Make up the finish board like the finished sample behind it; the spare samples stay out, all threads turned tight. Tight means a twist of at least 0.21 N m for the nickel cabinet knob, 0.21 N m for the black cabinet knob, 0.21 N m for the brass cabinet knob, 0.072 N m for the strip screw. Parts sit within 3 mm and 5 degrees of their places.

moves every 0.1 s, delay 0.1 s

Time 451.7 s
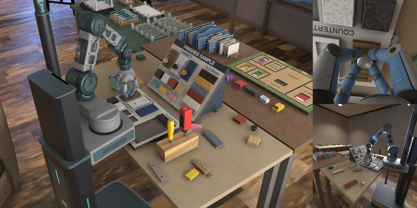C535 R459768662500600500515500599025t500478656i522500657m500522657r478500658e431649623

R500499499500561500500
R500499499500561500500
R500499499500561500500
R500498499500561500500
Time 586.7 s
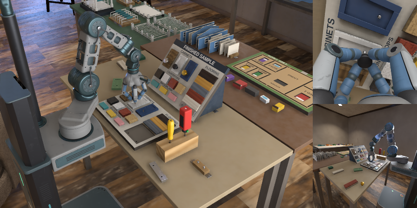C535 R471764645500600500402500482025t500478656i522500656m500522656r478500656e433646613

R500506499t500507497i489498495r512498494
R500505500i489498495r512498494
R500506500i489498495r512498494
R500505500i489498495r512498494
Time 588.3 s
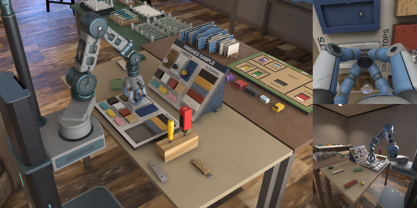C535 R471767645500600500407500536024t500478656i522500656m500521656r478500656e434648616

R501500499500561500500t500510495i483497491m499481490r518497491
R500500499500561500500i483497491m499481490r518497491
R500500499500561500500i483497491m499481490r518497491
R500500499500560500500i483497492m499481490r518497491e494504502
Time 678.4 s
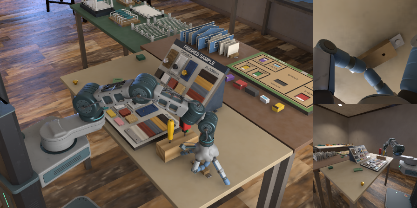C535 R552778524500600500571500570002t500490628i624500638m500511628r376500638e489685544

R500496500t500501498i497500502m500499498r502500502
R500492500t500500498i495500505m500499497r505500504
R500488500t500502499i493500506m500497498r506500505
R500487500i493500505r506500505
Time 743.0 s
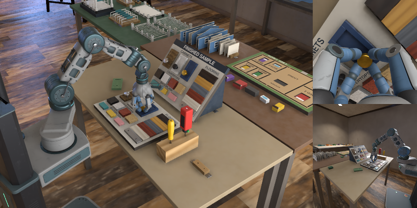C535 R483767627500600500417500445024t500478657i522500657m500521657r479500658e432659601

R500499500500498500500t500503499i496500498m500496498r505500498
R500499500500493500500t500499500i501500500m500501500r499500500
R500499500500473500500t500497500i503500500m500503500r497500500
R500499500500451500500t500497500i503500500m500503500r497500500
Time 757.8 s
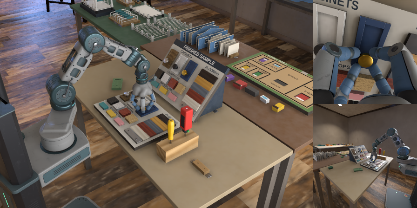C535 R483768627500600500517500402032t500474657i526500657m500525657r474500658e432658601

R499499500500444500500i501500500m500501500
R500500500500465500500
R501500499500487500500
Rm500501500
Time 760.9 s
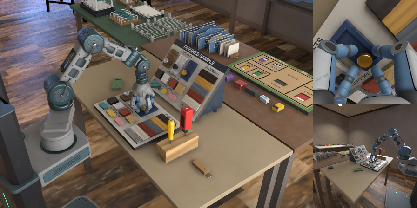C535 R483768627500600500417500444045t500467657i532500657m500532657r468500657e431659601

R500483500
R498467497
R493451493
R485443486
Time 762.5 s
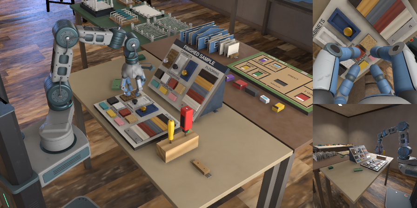C535 R475733613500600500417500444029t500477657i525500657m500525657r475500658e411646589

R553529495500500500500t500504500i495500500m500495500r505500500
R554530494t500501500i498500500r503500500e552522505
R553530494t500504499i495500498m500495498r506500498e550526504
R552529494t500501500i497500500m500497500r503500500
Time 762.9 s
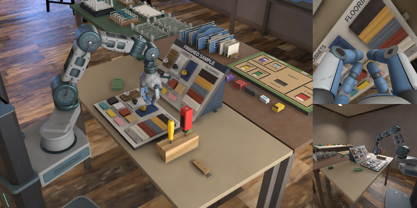C535 R497745611499600500417499444015t500484657i518500657m500518657r482500658e433653592

R553530495t500504498i494500497m500494497r506500497
R552530495t500499501i501500501m500502501r499500501
R541528496i501500501m500501501r499500501
R529524497t500498501
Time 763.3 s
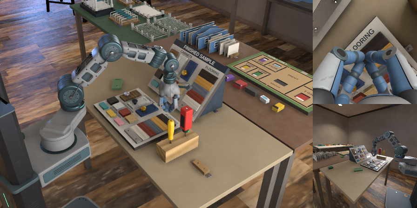C535 R519758609499600499417499444008t500486656i514500656m500514656r486500656e455666593

R515514498
hold
hold
hold
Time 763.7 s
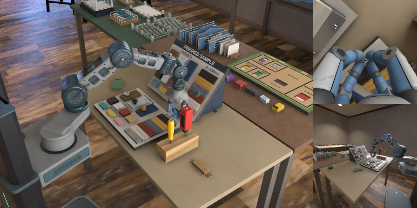C535 R527765608499600500417499444012t500484658i516500657m500516657r484500658e463672592

R501508500
R502515500
R502516500
R501512500
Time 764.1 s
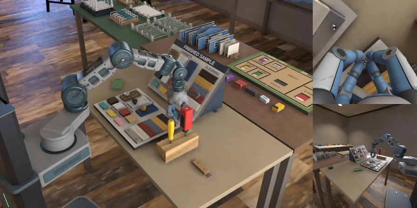C535 R527768608500600500417500444012t500484657i516500657m500516657r484500658e464673593

R498507499
R496502498
R496500497
R496500497
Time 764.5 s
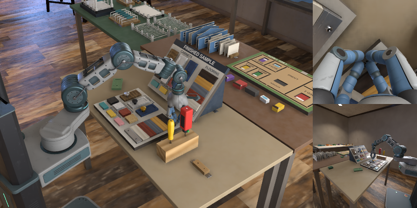C535 R527771608500600500417500444012t500484657i516500657m500516657r484500658e464674593

hold
hold
hold
R501497501t500494500i506500500m500507501r494500500
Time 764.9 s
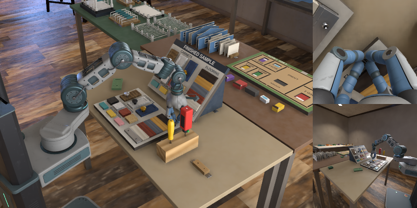C535 R526771607500600500417500444011t500484657i516500657m500515657r484500658e463673592

R503490502t500484500i516500500m500520500r484500500
R503476501m500518500
R500464500m500511500
R490458498t500496500
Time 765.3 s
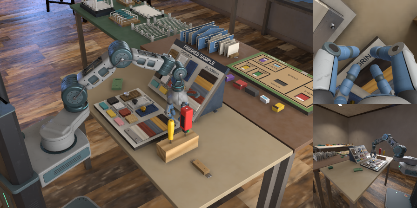C535 R527764607500600500417500444042t500470658i529500658m500531658r471500658e463671592

R480458496
R472461493
R467464492
R465465491
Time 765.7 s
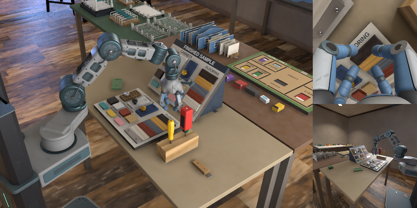C535 R518747605501600500417501444045t500468658i532500658m500532658r468500658e452661590

R465466492
R468469492
R473473493
R484484496
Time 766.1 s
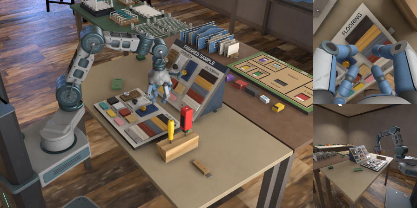C535 R503733602501600500417501444045t500468658i532500658m500532658r468500658e436652588

R495495499
hold
hold
hold
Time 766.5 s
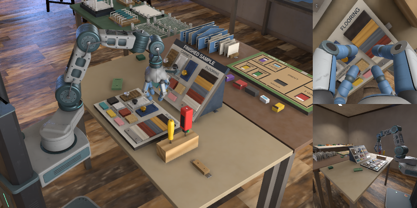C535 R501731601500600500417500444045t500468658i532500658m500532658r468500658e432650587

hold
hold
hold
hold
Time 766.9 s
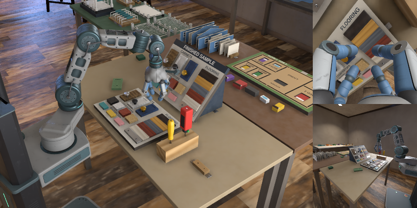C535 R501730601500600500417500444045t500468658i532500658m500532658r468500658e432650587

hold
hold
hold
hold
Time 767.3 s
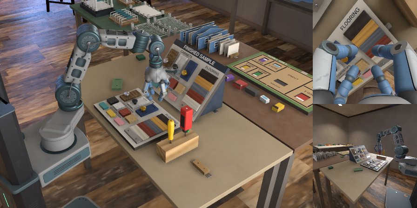C535 R501731601500600500417500444045t500468658i532500658m500532658r468500658e432650587

done
